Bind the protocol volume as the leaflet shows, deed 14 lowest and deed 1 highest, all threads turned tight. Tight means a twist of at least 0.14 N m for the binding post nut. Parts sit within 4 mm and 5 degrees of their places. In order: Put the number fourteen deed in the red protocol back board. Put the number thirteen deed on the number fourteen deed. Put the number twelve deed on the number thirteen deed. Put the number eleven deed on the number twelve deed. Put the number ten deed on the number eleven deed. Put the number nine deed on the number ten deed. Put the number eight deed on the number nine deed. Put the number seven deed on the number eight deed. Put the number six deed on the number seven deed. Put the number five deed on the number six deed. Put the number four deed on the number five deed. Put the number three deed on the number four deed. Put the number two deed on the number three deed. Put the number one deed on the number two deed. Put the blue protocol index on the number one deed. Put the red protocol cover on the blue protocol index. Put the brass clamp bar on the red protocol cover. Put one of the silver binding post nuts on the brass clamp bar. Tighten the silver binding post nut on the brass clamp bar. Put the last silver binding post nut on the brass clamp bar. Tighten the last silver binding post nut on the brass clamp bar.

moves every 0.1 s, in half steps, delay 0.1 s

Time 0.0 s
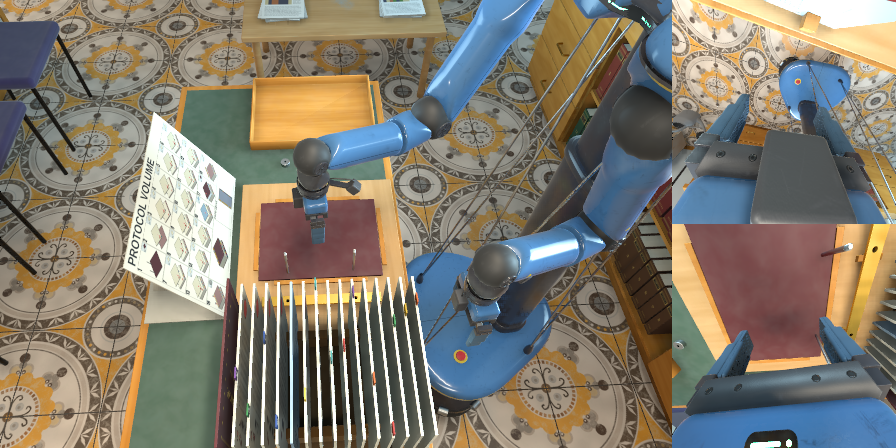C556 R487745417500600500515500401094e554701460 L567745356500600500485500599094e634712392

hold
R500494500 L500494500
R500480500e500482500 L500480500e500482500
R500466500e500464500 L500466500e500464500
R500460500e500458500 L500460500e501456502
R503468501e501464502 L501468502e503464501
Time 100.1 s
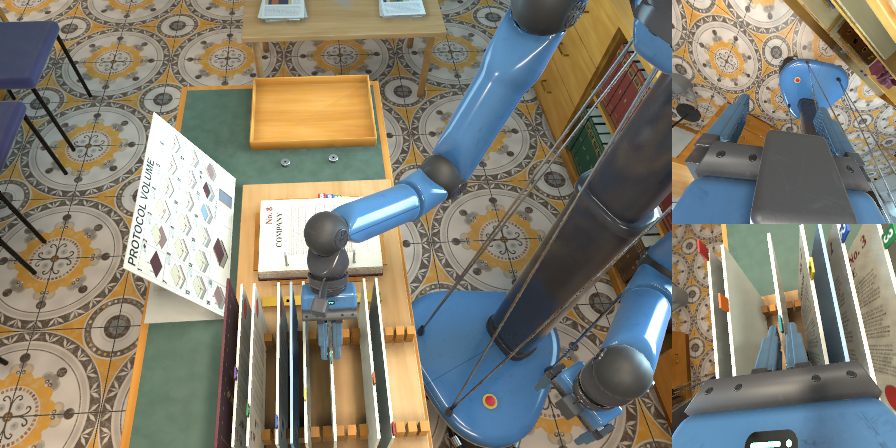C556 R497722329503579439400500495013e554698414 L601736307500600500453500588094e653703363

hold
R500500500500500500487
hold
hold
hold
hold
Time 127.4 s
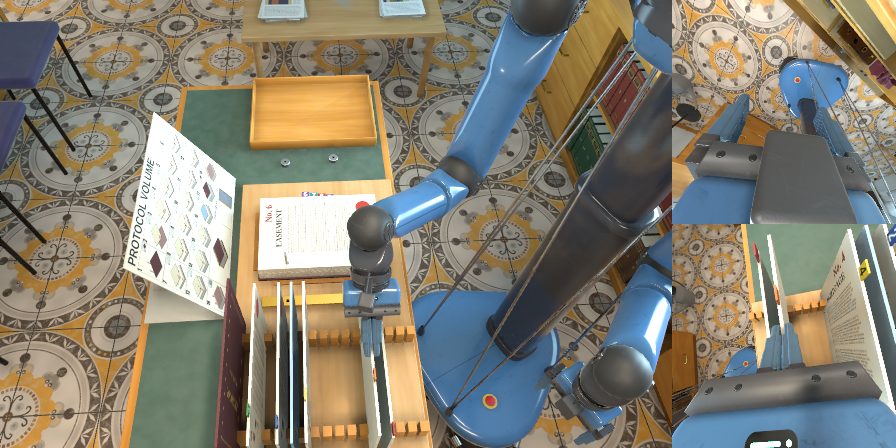C556 R515713329503579438400500495005e564701417 L601736307500600500453500588094e653703363

R499414516488500499500
R492414535481504498500
R484420556476510496500
R474434573473514495500
R468448583472518493500
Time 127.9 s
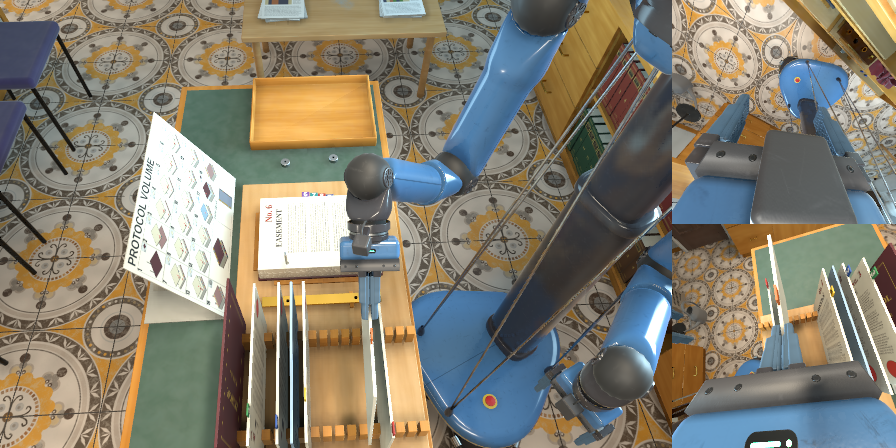C556 R511692341500566425400503502005e562702422 L601736307500600500453500588094e653703363

R466462588473522490500
R468468588473522488500
R469474585474522488500
R471480584474524488500
R474486582475524485500
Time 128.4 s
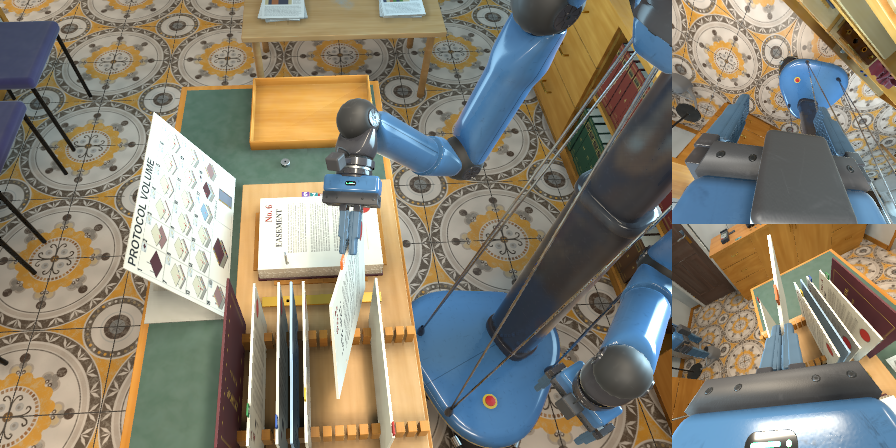C556 R503683365489545411404517520005e570705435 L601736307500600500453500588094e653703363

R475490580475522483500
R476496577476520480500
R477502574476520480500
R480506571476520480500
R484508569477520478500
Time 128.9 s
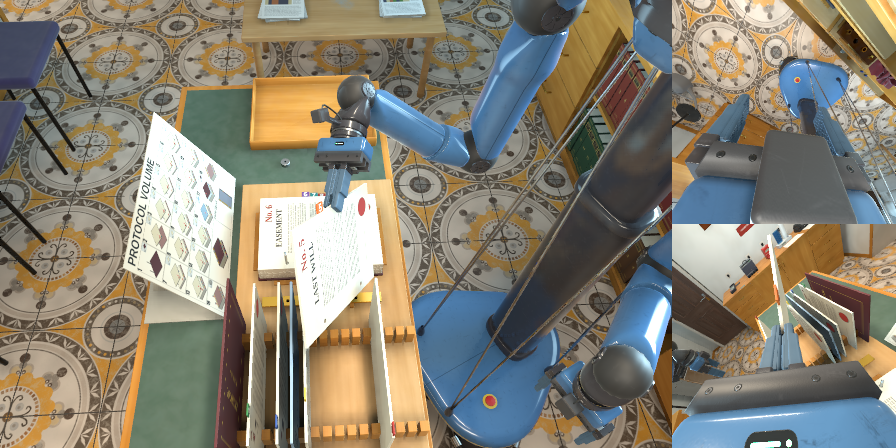C556 R496683386478527406414539532005e579706439 L601736307500600500453500588094e653703363

R486514566476518476500
R488518565477518478500
R489522562478518475500
R491526561477516473500
R492530559478514475500
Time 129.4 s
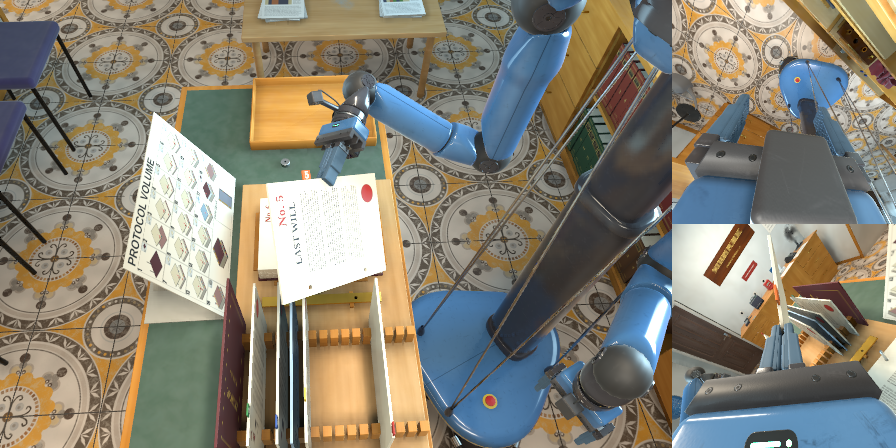C556 R493688404466513407431565534005e586707439 L601736307500600500453500588094e653703363

R494534558478514475500
R494540558478514472500
R494544558480514472500
R492550559480514472500
R492556559480514472500
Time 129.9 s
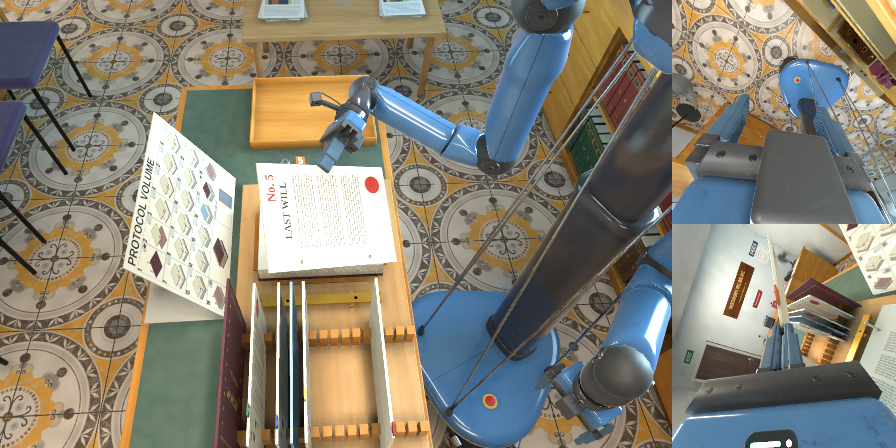C556 R491699421456505410455585527005e588706437 L601736307500600500453500588094e653703363

R490562560483514468500
R488566560485514467500
R486574561486514469500
R487578559487514471500
R489578552487514473500
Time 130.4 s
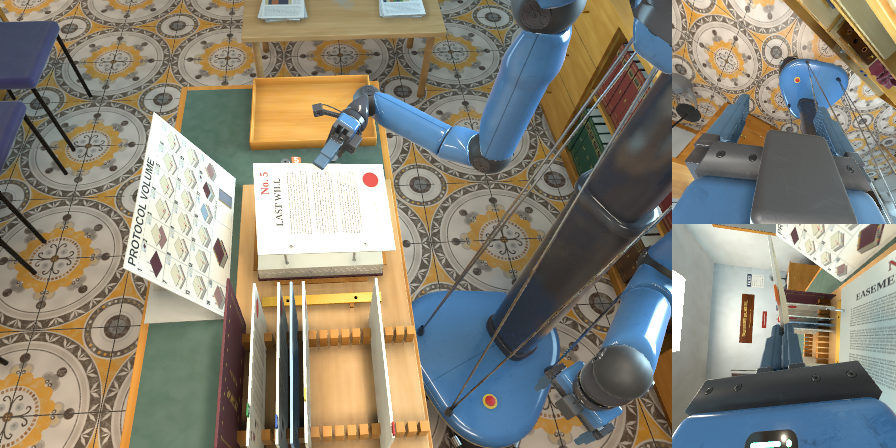C556 R488719438446507416485597517005e584707440 L601736307500600500453500588094e653703363

R491574542489510476500
R492566530492506484500
R495554518498504490500
R498538510497504495500
R502524504
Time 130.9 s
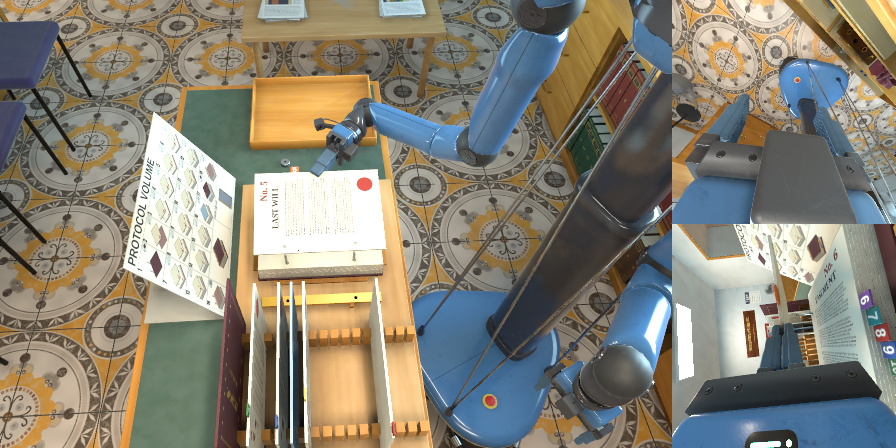C556 R486736445442510419499599513005e579706444 L601736307500600500453500588094e653703363

R502510499
hold
R500498500
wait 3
R502502499
R503508501
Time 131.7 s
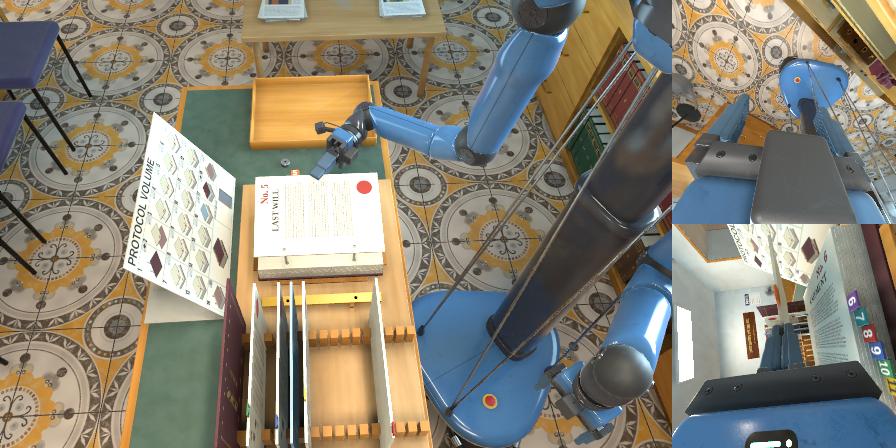C556 R486738445442510419499599513005e579706444 L601736307500600500453500588094e653703363

R503512501
R500512500
R500512500
R502512499
hold
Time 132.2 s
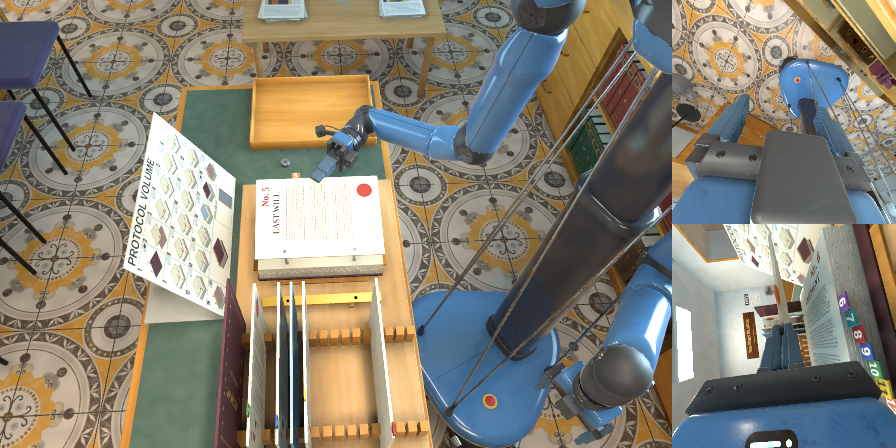C556 R487741445442510419499599513005e578706445 L601736307500600500453500588094e653703363

R500500500
R500498500
hold
R502500499
R500512500
R500526500496500500500
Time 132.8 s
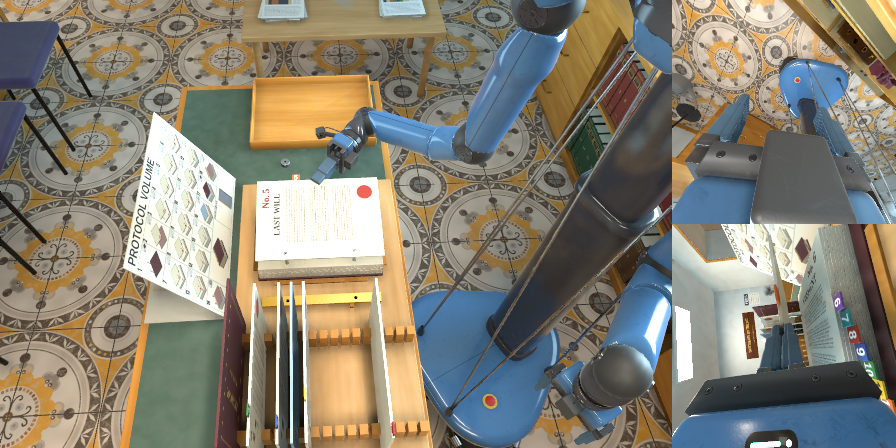C556 R487743445442510419499599513005e577706445 L601736307500600500453500588094e653703363

R500534500
R501538502496500500500
R501532502
R500520500500500500510
R502510499
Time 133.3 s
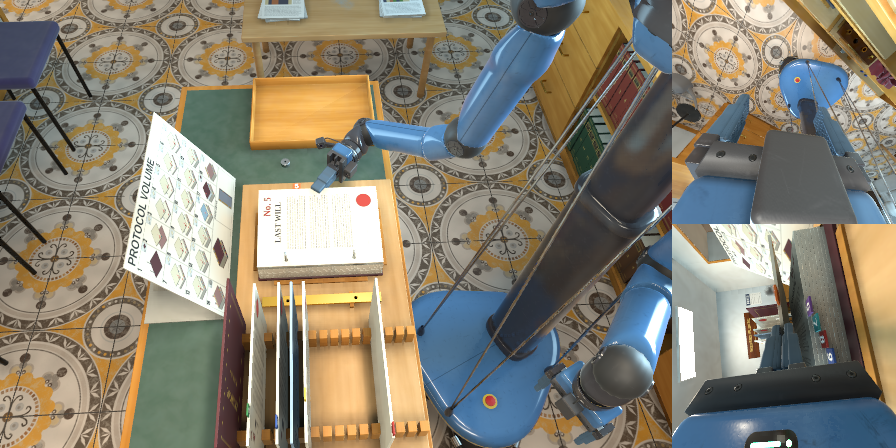C556 R487752445442508419499599511005e573705449 L601736307500600500453500588094e653703363

hold
hold
hold
hold
R499500512
R499498522
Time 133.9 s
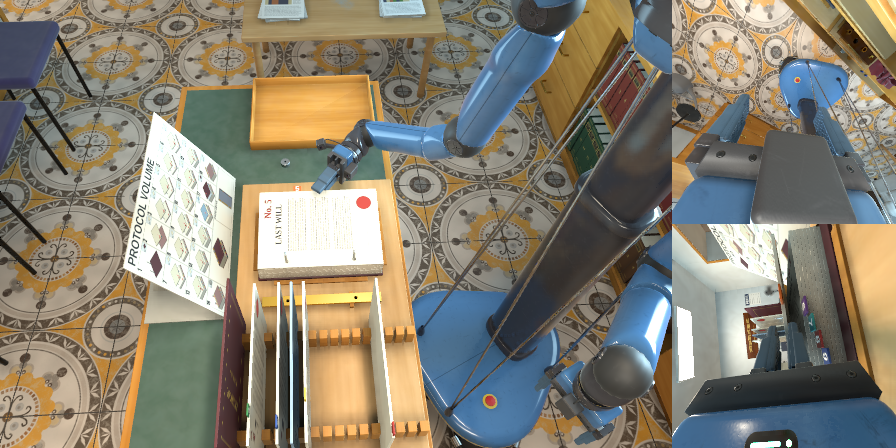C556 R487753446442508419499599510015e572705450 L601736307500600500453500588094e653703363

R498498534
R498496534
R498476519502496504500
R500458496506492508500
R499450465513486514500
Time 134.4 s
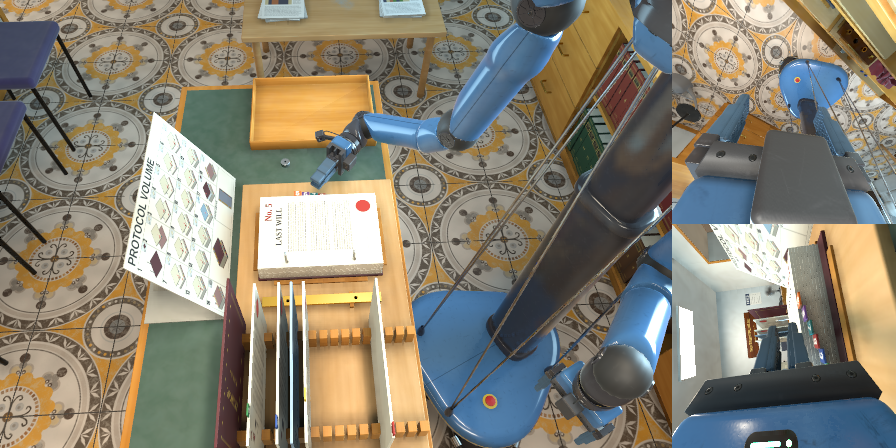C556 R486749452444508418497599512015e570704452 L601736308500600500453500588094e653703363

R501448440516480519500
R502452428517478523500
R501456427517480523500
R501458425517478523500
R501460425517478523500
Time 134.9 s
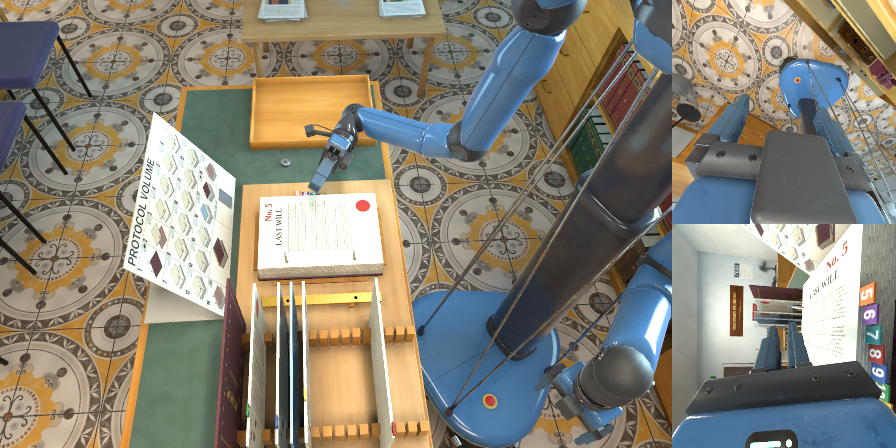C556 R486736435457513410475594525015e576706445 L601736307500600500453500588094e653703363

R499462426515478524500
R500462423515478524500
R500464423517478523500
R500464423517478523500
R501464425518478525500
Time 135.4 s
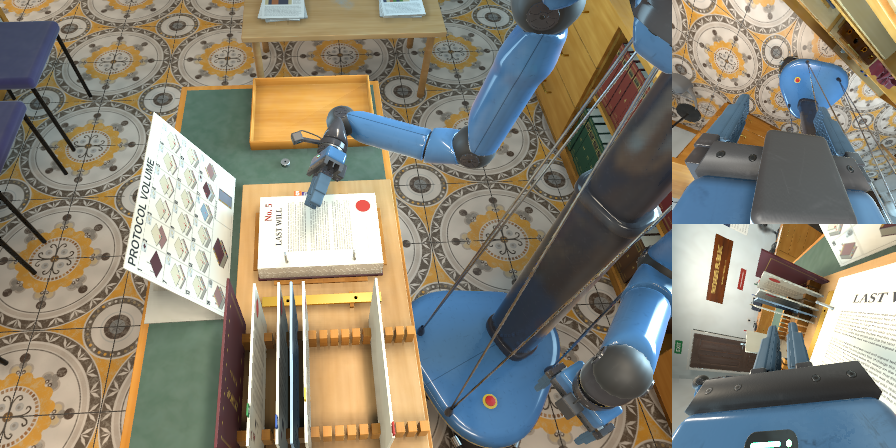C556 R486726413474521406450580532015e576706442 L601736307500600500453500588094e653703363

R501466425518480525500
R500468423515480524500
R500468423515478524500
R498470424517478523500
R497472422517478523500
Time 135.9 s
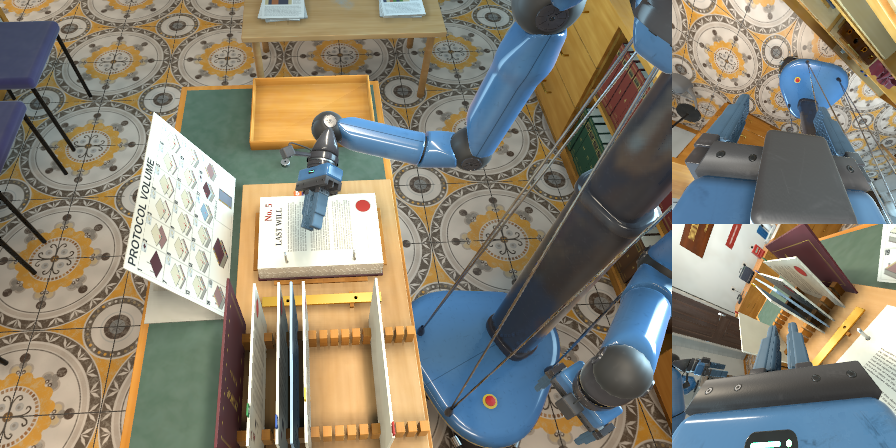C556 R486717392487532406427560531015e572706440 L601736307500600500453500588094e653703363

R499472421517478523500
R499472421517480523500
R499474421518480525500
R498478419518478525500
R497480418515478524500
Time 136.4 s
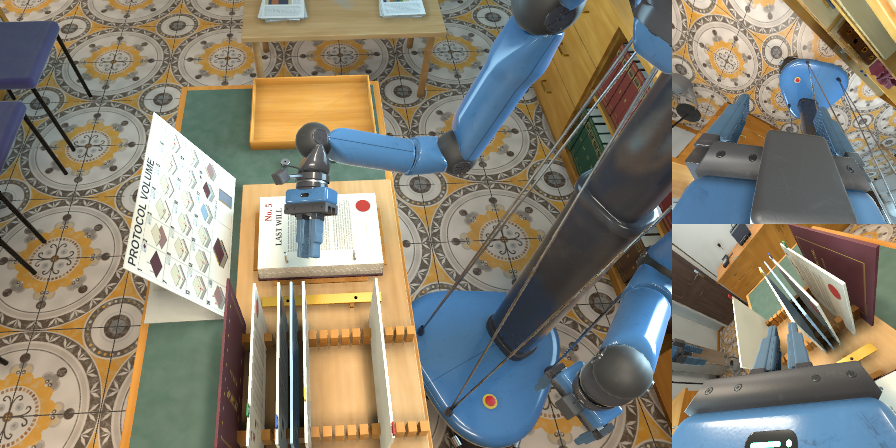C556 R486710370497546411410537522015e562703434 L601736307500600500453500588094e653703363

R497482418515478524500
R497484418517480523500
R498486415517480523500
R499492412519478522500
R498498410519480522500
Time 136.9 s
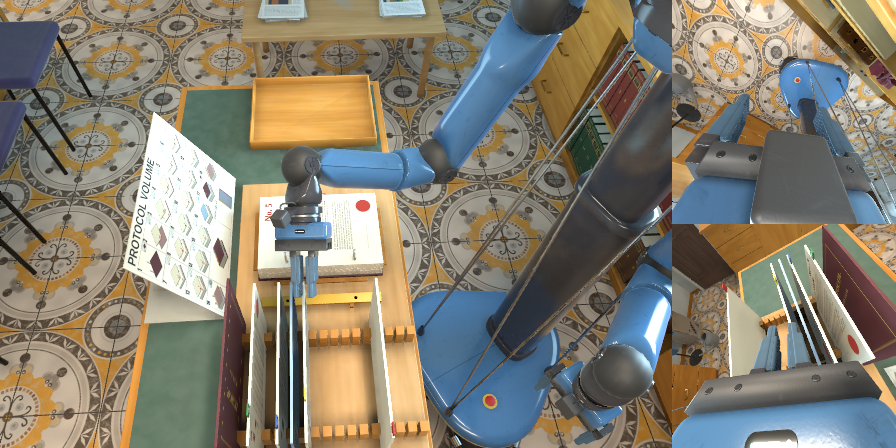C556 R485706346503560420401513506015e550698422 L601736307500600500453500588094e653703363

R498508419517484518500
R499518432515488513500
R501520453510494508500
R501518473506498504500
R501510488503500501500
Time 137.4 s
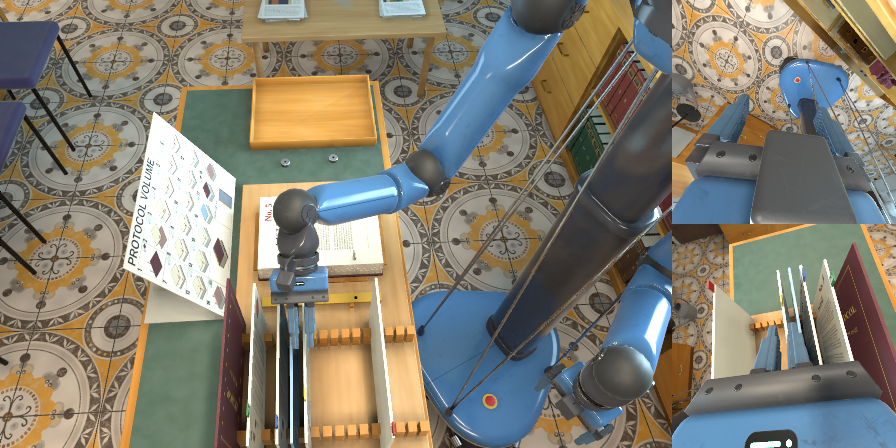C556 R485709327504571430400500495015e545693411 L601736307500600500453500588094e653703363

hold
hold
hold
R499520503507500501500
R499538503516500501500
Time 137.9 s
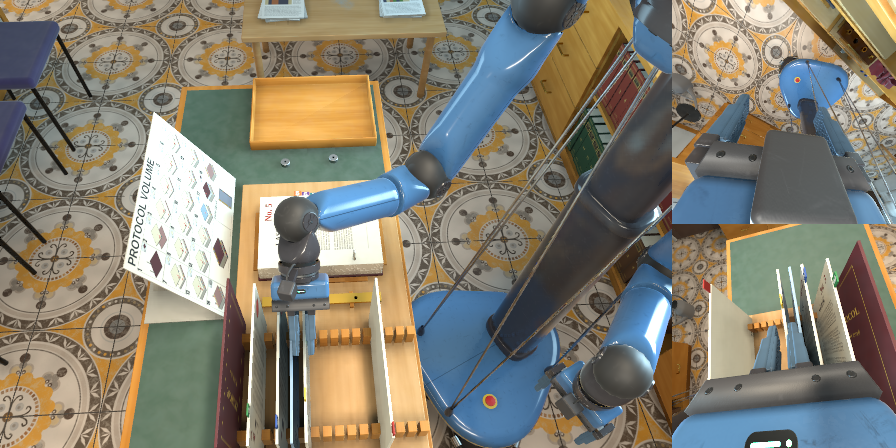C556 R485711327503572431400500495015e545692411 L601736307500600500453500588094e653703363

R501542502515500500500
R499538503509500500500
R499532503505500502500
R501524502
R503512501
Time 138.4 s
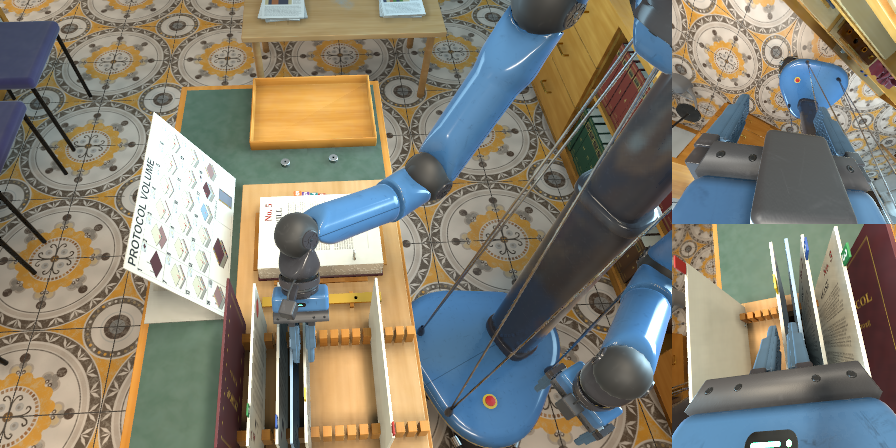C556 R485721327503579439400500495015e546692410 L601736307500600500453500588094e653703363

hold
hold
R500498500500500500485
hold
hold
hold
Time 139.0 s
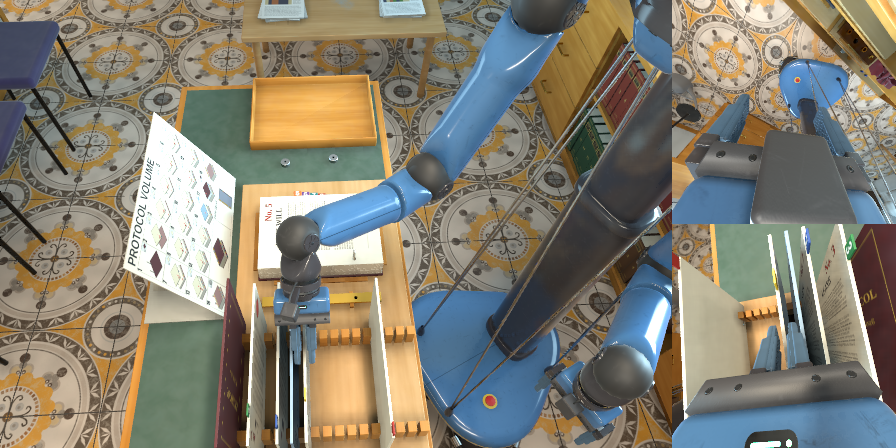C556 R485722327503579439400500495006e546693410 L601736307500600500453500588094e653703363

R500500500
hold
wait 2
R500488500
R500476500
R500456500497500499500
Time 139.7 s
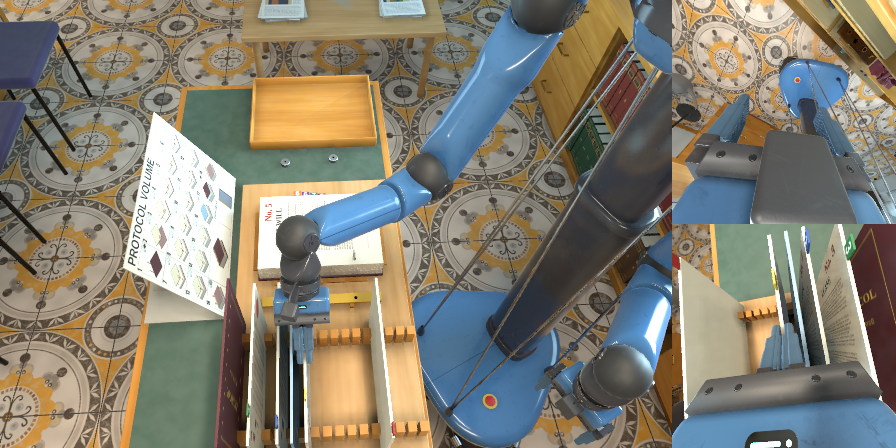C556 R485721327503579439400500495005e545692410 L601736307500600500453500588094e653703363

R502442504
R500426509494500501500
R500416515488500499500
R499420536482504495500
R498434558475508489500
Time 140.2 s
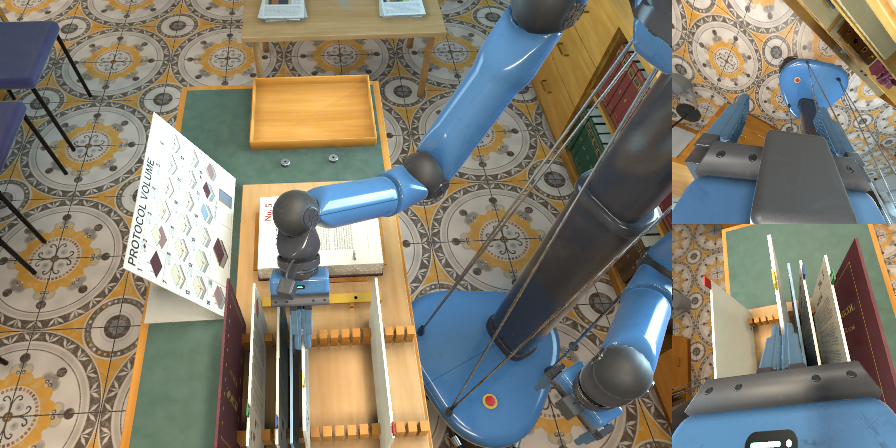C556 R485702330503575434400501496005e543692411 L601736307500600500453500588094e653703363

R499460573471510485500
R499482580472512482500
R499494580474512481500
R500498577474512481500
R500500577475514479500
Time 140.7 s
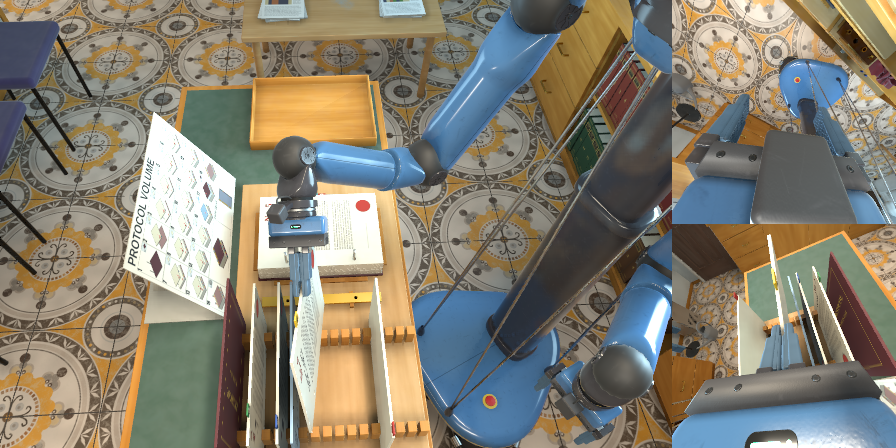C556 R484695350505554416401516504005e550699427 L601736307500600500453500588094e653703363

R500502577477516478500
R499502575475516479500
R499502575475514479500
R499504575477514478500
R499504573478516477500
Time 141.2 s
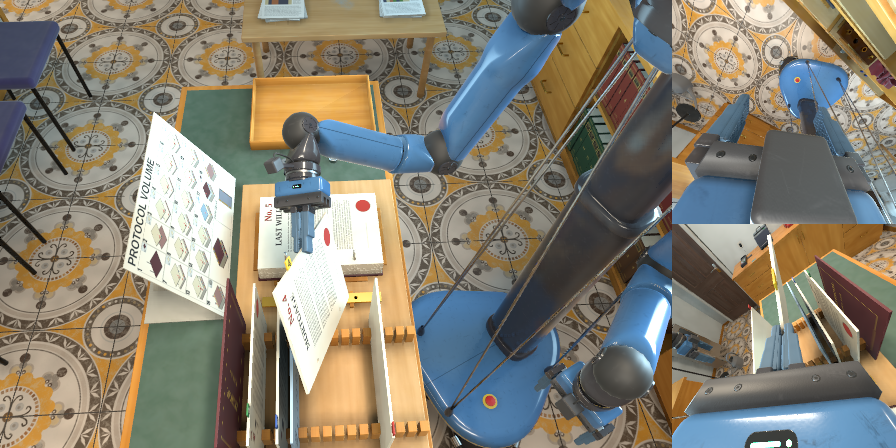C556 R484695372501532405408538512005e560703437 L601736307500600500453500588094e653703363

R500504572478516475500
R500504571478516475500
R500506571478516477500
R500506571478516477500
R501508568480518476500
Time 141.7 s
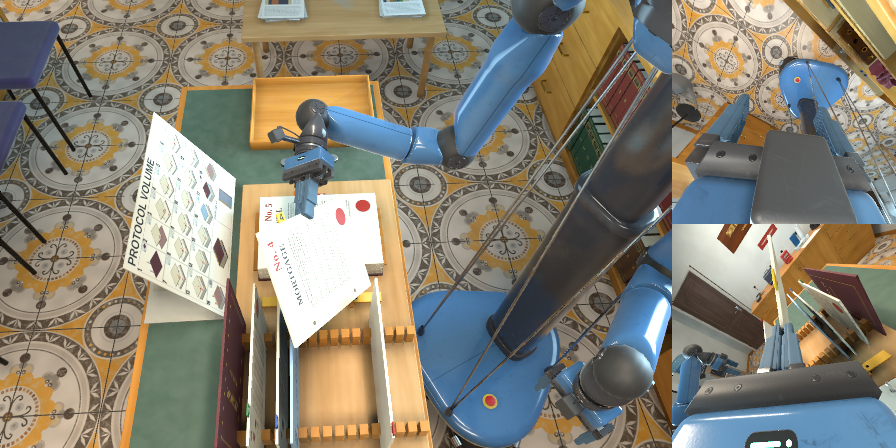C556 R484697392491512401422561515005e568705441 L601736307500600500453500588094e653703363

R501510568481518473500
R501512568481518473500
R501516568481518473500
R502520565483518473500
R502526565486518474500
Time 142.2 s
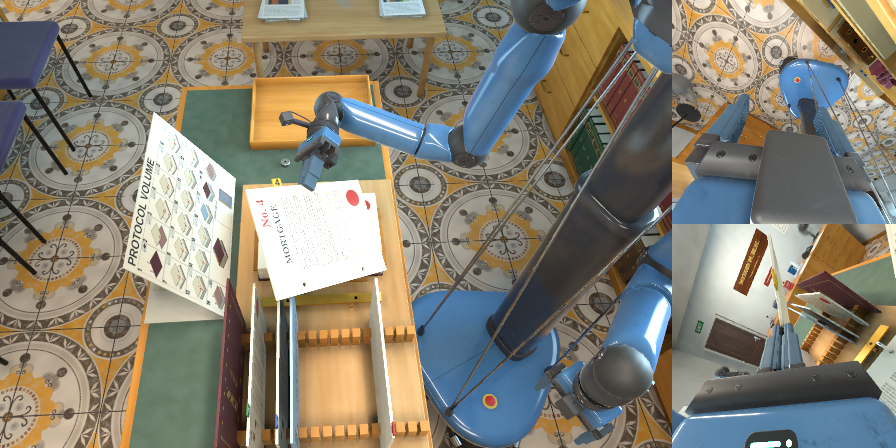C556 R484701411475499403442580514005e575706443 L601736307500600500453500588094e653703363

R501532564487520473500
R502536563488520470500
R504544562490520469500
R505550559491520471500
R505556559493518470500
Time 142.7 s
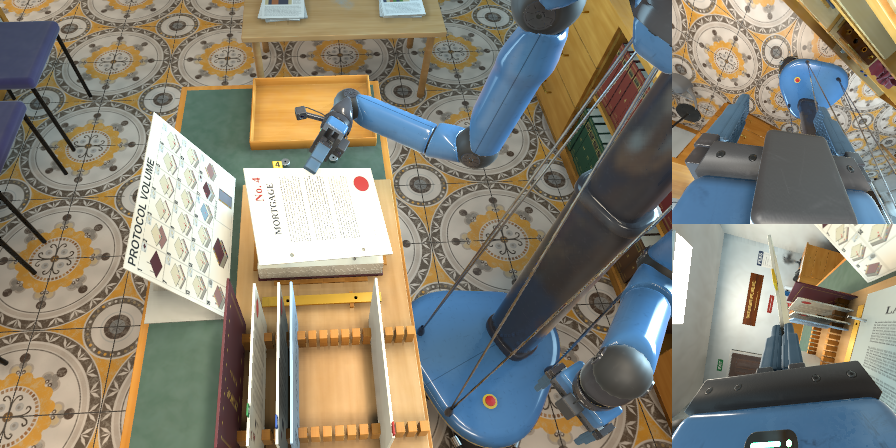C556 R485711429457499410469594514005e580706442 L601736307500600500453500588094e653703363

R504562557495518469500
R504568551496518473500
R507570543496516478500
R505564531497510484500
R502552519498506490500
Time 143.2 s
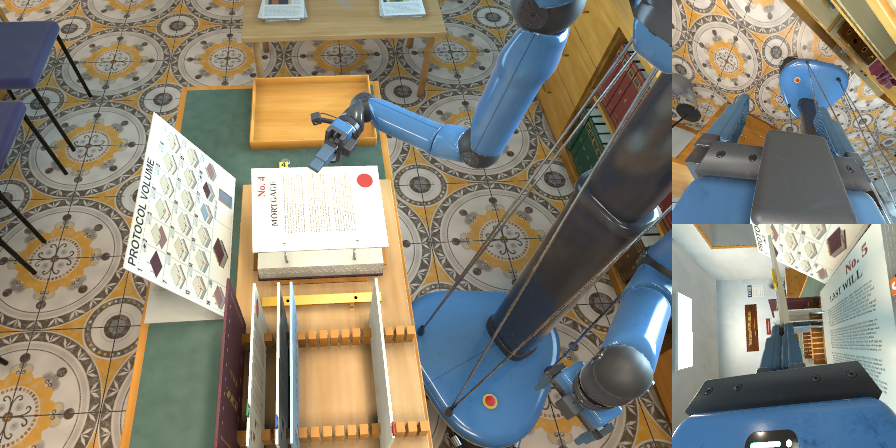C556 R486730443443508418495599513005e580706443 L601736307500600500453500588094e653703363

R500538509497504495500
R502526504498502496500
hold
R500500500
hold
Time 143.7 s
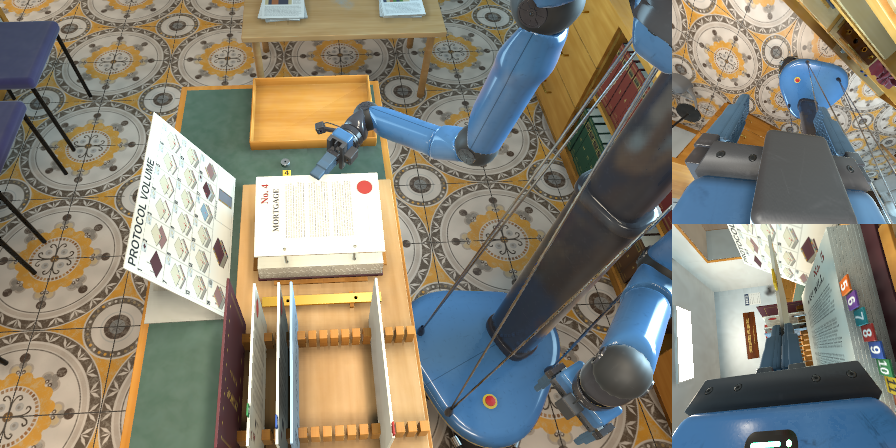C556 R487738445442510419500599513005e579706444 L601736307500600500453500588094e653703363

hold
R502502499
R502506499
R502510499
R500512500
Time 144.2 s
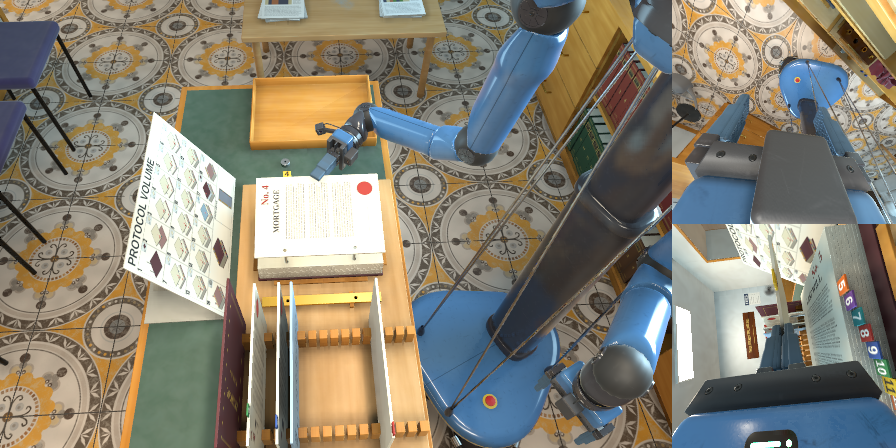C556 R487739445442510419499599513005e578706444 L601736307500600500453500588094e653703363

R500512500
R500512500
hold
R502502499
hold
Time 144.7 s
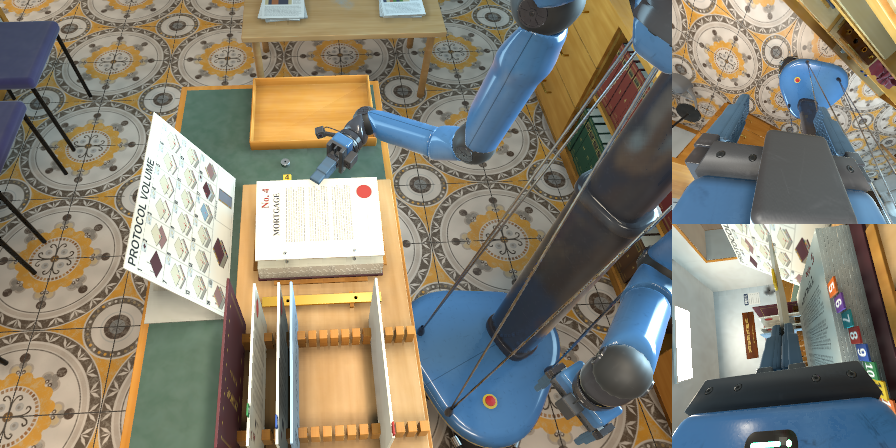C556 R487742445442510419499599513005e578706445 L601736307500600500453500588094e653703363

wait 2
R503500501
R503510501496500500500
R500520500
R500530500
R500534500496500500500
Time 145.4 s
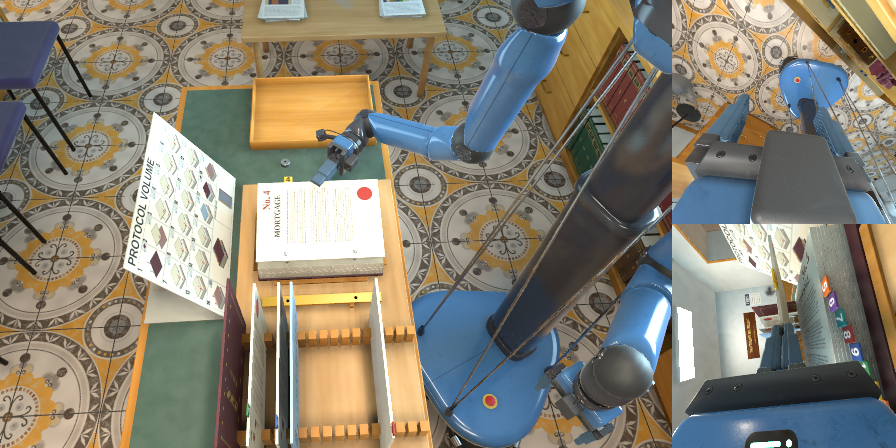C556 R487745445442509419499599511005e577706446 L601736307500600500453500588094e653703363

R500528500
R500518500500500500510
R500508500
hold
hold
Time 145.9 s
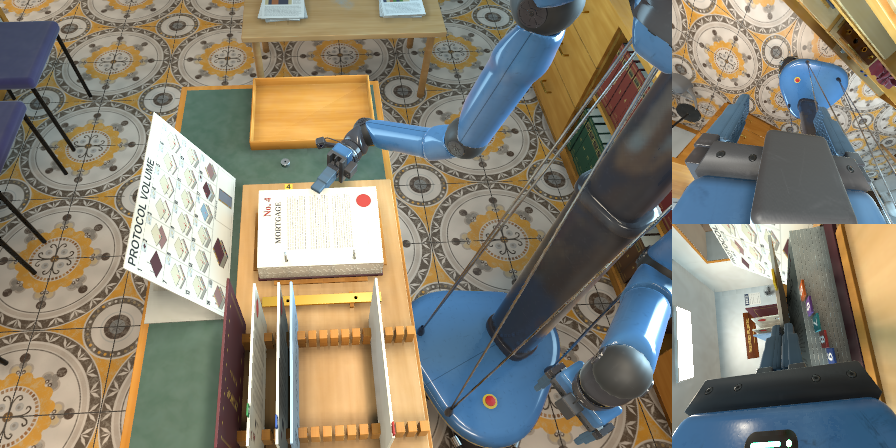C556 R487751445442509419499599511005e573705449 L601736307500600500453500588094e653703363

hold
hold
hold
hold
R501498511
R500498524
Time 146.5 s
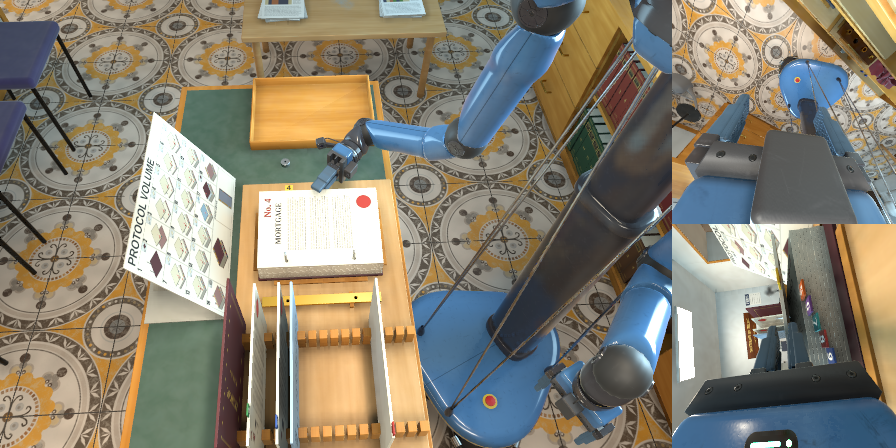C556 R487751446442508419499599510015e573705449 L601736307500600500453500588094e653703363

R498500534
R496496535
R495478518502496504500
R495458494506492508500
R491450462513486514500
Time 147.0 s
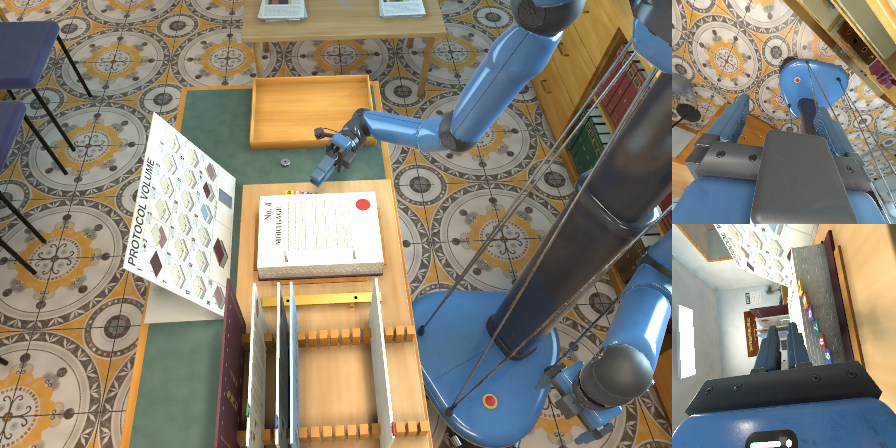C556 R486747451444508417496599512015e571705452 L601736308500600500453500588094e653703363

R487450438516480519500
R485454425517478523500
R485458423517480523500
R485460423517480523500
R485462421517478523500
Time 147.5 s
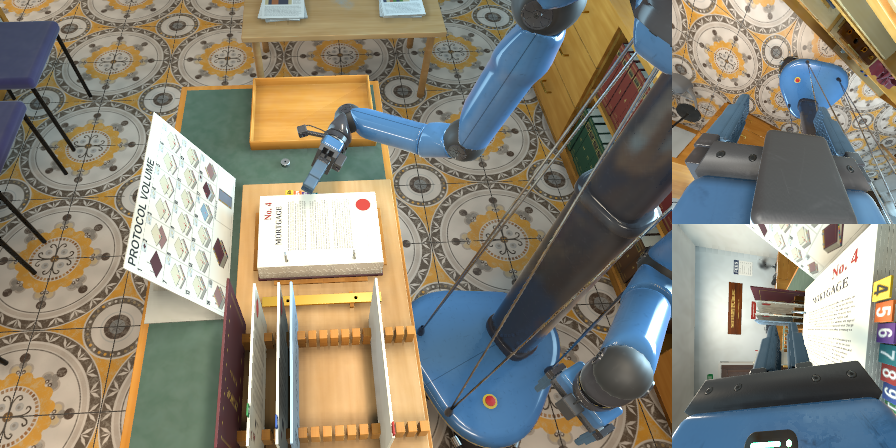C556 R482734432459513410473593526015e573705446 L601736307500600500453500588094e653703363

R485462421517478523500
R485464421516478526500
R485466421516478526500
R483466420517478523500
R483466420517480523500
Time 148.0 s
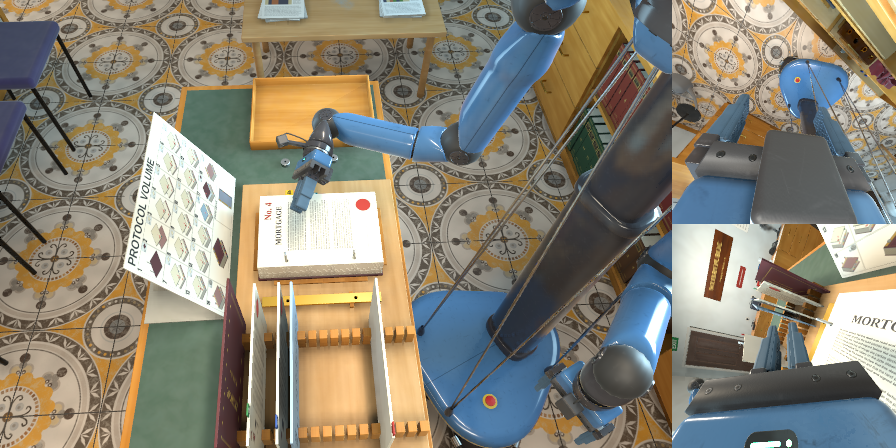C556 R477724409475521406447578532015e569705443 L601736307500600500453500588094e653703363

R484466422517480523500
R484468422517478523500
R484468422518478525500
R484470422518478525500
R484472422517480523500
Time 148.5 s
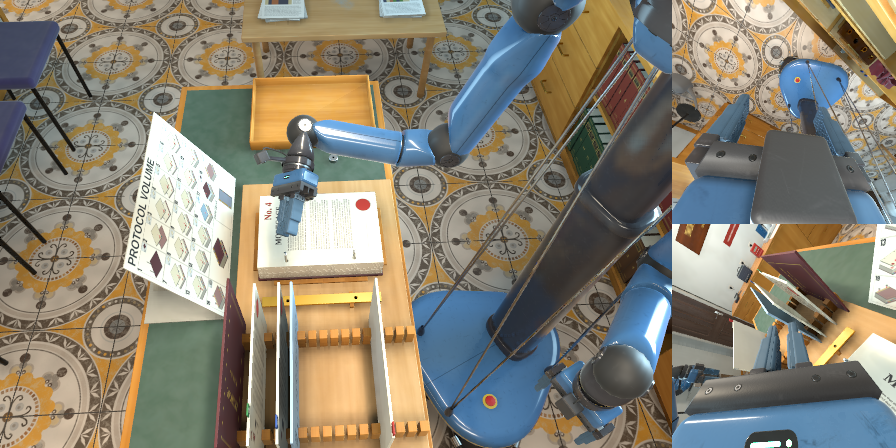C556 R473716387488533406424558530015e559703440 L601736307500600500453500588094e653703363

R483472420517480523500
R484474422517478523500
R484476422517478523500
R484478422517480523500
R483480420518480525500
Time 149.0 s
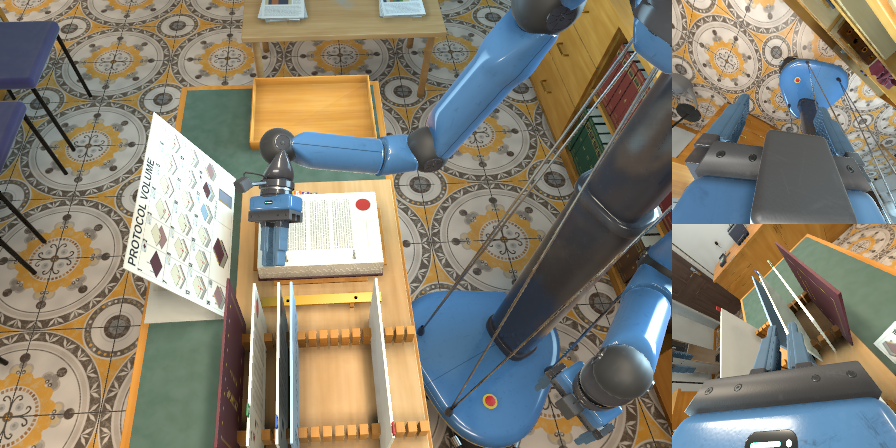C556 R469710367498546411410537522015e549699434 L601736307500600500453500588094e653703363

R483482420518478525500
R483482420517478523500
R482486418517480523500
R481492416518480525500
R483498415519480522500
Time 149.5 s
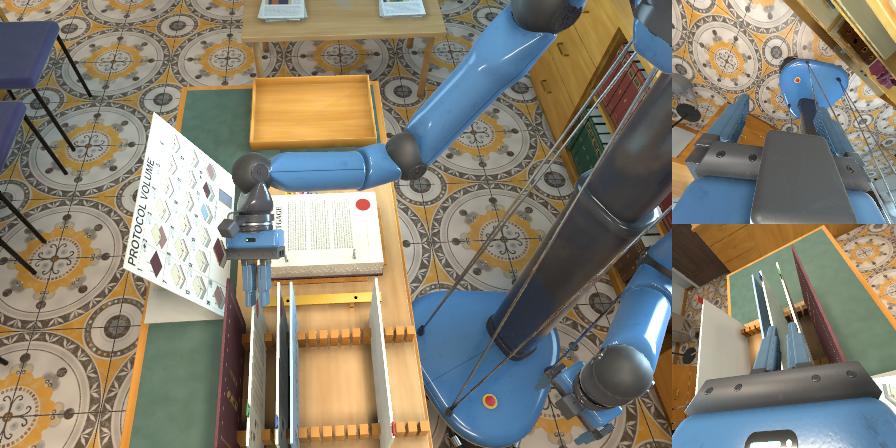C556 R463705342503562421401511504015e533687418 L601736307500600500453500588094e653703363

R488510422517484518500
R491518434515488513500
R497520455512494508500
R499518474
R499512489503500501500
